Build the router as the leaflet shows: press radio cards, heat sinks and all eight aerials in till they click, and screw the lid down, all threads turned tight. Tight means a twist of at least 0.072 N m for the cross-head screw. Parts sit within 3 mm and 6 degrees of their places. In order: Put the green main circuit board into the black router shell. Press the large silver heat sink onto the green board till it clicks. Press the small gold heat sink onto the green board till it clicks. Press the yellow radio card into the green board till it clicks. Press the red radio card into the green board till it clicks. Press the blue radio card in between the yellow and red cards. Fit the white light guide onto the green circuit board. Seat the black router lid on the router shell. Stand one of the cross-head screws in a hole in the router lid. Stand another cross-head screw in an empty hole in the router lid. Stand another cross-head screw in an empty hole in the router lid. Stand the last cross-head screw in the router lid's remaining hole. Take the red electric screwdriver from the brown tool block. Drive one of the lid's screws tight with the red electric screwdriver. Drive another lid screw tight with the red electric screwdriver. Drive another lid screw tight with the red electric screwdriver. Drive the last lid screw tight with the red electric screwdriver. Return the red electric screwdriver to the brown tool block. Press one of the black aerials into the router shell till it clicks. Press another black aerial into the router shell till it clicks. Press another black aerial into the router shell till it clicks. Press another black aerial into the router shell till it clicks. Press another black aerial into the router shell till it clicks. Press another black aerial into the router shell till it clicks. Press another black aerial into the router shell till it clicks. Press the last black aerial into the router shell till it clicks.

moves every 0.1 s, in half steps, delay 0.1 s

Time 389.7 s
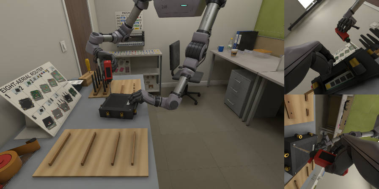C528 R451568466515546413597508521036t513513624i522564625m505564625r488564622l469563609e462529569 L483606437407538498538593501000t516449614i521442627m505450625r489449622l471448609e573542454

hold
R502504501501502498500
hold
hold
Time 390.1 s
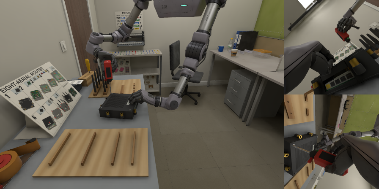C528 R451568466515546413598507521036t513513624i522564625m505564625r488564622l469563609e462529569 L483606437407538498538593501000t516449614i521442627m505450625r489449622l471448609e573542454

hold
hold
L506502506
hold
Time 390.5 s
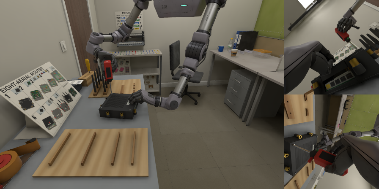C528 R451568466515546413598507521036t513513624i522564625m505564625r488563622l469562609e462529569 L483606437407538498538593501000t516449614i521442627m505450625r489449622l471448609e573542453

hold
R499504502500502500500
hold
R501504503
